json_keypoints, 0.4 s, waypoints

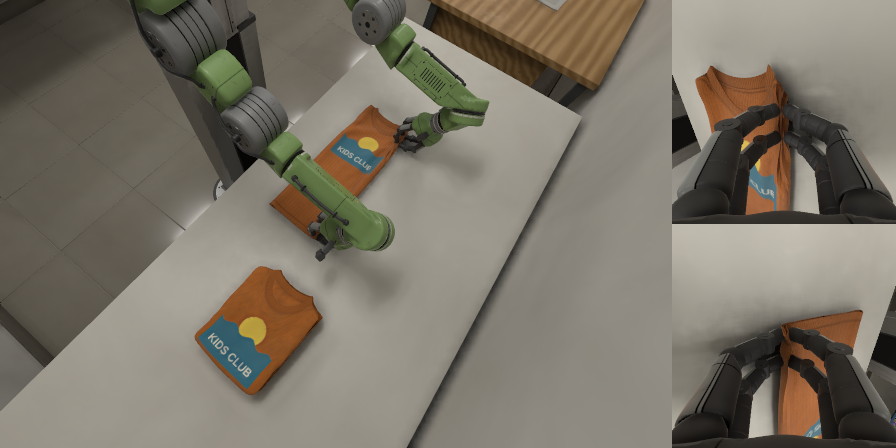R 443 -203 821, -48 2 -87, -87 2 48, 0, tips 18 -5 146, 18 11 147, -18 9 147, -18 -8 147. L 457 202 821, -48 1 -88, 88 -3 -48, 0, tips 19 5 146, 18 -11 147, -18 -10 147, -18 7 146. Base. Camera 600 -449 1622, -16 34 -93, 80 60 8
{"right": {"points": [500.9, -205.1, 925.6, 451.6, -203.3, 815.8, 434.0, -202.9, 825.5], "thumb": [18.2, -5.1, 146.2], "index": [18.4, 11.1, 147.1], "middle": [-18.4, 8.9, 147.1], "ring": [-18.4, -7.8, 146.8]}, "left": {"points": [514.2, 200.6, 926.4, 465.8, 201.9, 816.1, 447.8, 202.4, 825.8], "thumb": [18.6, 5.1, 146.4], "index": [18.4, -11.4, 146.9], "middle": [-18.4, -9.7, 147.0], "ring": [-18.4, 6.9, 146.4]}, "base": [0.0, 0.0, 0.000]}

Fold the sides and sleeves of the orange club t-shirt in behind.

{"right": {"points": [500.1, -205.1, 925.7, 450.7, -203.3, 815.9, 433.2, -202.9, 825.6], "thumb": [18.4, 21.4, 129.0], "index": [18.4, -28.0, 121.0], "middle": [-18.4, -30.1, 120.3], "ring": [-18.4, 31.4, 119.5]}, "left": {"points": [513.7, 201.5, 926.1, 464.1, 202.7, 816.4, 446.7, 203.2, 826.2], "thumb": [18.4, -21.5, 129.2], "index": [18.4, 27.5, 121.7], "middle": [-18.4, 28.1, 121.4], "ring": [-18.4, -29.7, 120.3]}, "base": [0.1, 0.0, 0.000]}
